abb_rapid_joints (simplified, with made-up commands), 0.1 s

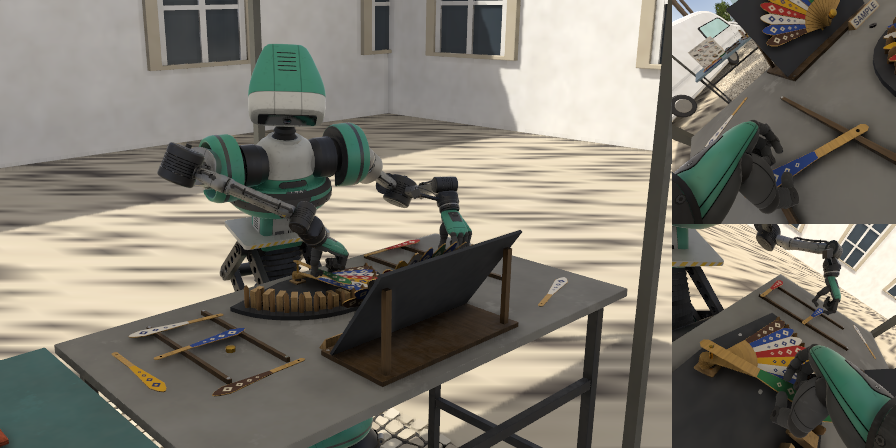R joints -59 142 56 101 145 -53 -66, 424 -52 63, -16 -2 -99, -22 98 1, 8, tips 18 30 106, 18 62 108, 6 43 69, -10 41 61, -21 40 55. L joints -23 49 36 131 64 -71 7, 396 357 36, -1 -13 -99, -99 13 -1, 18, tips 17 -24 106, 17 -69 108, 6 -44 74, -10 -40 65, -21 -39 60. Torso joints 205. Base. Camera 2121 -895 757, -85 44 -28, 46 89 -1
T_ROB_R: MoveAbsJ [-59.1,142.1,56.1,100.9,145.3,-53.3,-65.9], v10, fine, tool0;
T_ROB_R: g_MoveTo 8.1;
T_ROB_R: Set_thumb [17.7,29.5,106.3];
T_ROB_R: Set_index [17.8,62.1,107.9];
T_ROB_R: Set_middle [6.5,43.2,68.7];
T_ROB_R: Set_ring [-9.7,41.1,60.9];
T_ROB_R: Set_little [-21.3,40.4,55.0];
T_ROB_L: MoveAbsJ [-22.8,48.6,36.3,131.2,64.2,-70.6,7.3], v10, fine, tool0;
T_ROB_L: g_MoveTo 17.6;
T_ROB_L: Set_thumb [16.7,-24.0,106.4];
T_ROB_L: Set_index [16.9,-69.4,108.0];
T_ROB_L: Set_middle [6.3,-43.7,73.8];
T_ROB_L: Set_ring [-9.5,-40.0,65.5];
T_ROB_L: Set_little [-21.3,-39.0,59.6];
Set_torso [204.8];
Set_base [0.0,0.0,0.0];

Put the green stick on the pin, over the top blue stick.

T_ROB_R: MoveAbsJ [-60.1,142.3,55.9,100.6,145.0,-52.9,-66.9], v40, fine, tool0;
T_ROB_R: g_MoveTo 5.0;
T_ROB_R: Set_thumb [17.5,31.1,105.1];
T_ROB_R: Set_index [17.9,58.9,106.6];
T_ROB_R: Set_middle [6.4,43.2,68.6];
T_ROB_R: Set_ring [-9.8,41.3,60.7];
T_ROB_R: Set_little [-21.0,40.4,54.9];
T_ROB_L: MoveAbsJ [-24.1,48.5,35.0,130.9,62.9,-68.3,7.5], v60, fine, tool0;
T_ROB_L: g_MoveTo 17.1;
T_ROB_L: Set_index [16.9,-70.1,108.2];
T_ROB_L: Set_middle [6.3,-43.1,73.9];
T_ROB_L: Set_little [-21.5,-39.2,59.3];
Set_base [0.1,-0.1,0.0];
